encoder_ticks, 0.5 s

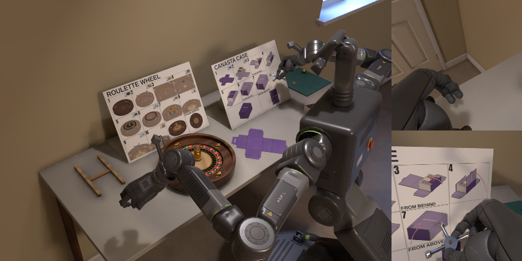R joints 103 96 -84 133 -120 73 -82, 427 -393 957, 33 30 -89, 67 -74 0, 8, tips 16 30 124, 16 61 126, 7 45 63, -10 43 56, -22 41 51. L joints 137 100 -120 116 -129 78 -85, 438 541 927, 38 -14 -92, -36 -93 0, 44, tips 15 -17 124, 24 -76 125, 6 -76 125, -10 -40 66, -21 -38 59. Torso joints 204. Base. Camera -211 1104 1824, 48 -64 -60, -80 -60 1
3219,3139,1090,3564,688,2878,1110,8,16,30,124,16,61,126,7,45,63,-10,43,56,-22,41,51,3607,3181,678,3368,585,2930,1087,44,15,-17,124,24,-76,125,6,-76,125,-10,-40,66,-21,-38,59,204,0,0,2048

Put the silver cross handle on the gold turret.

3238,2906,1056,3600,644,2948,1262,0,17,41,121,17,50,122,7,45,63,-10,43,56,-21,41,51,3607,3181,678,3368,585,2930,1086,44,16,-17,124,24,-77,125,6,-77,125,-10,-40,65,-21,-39,59,204,0,0,2048
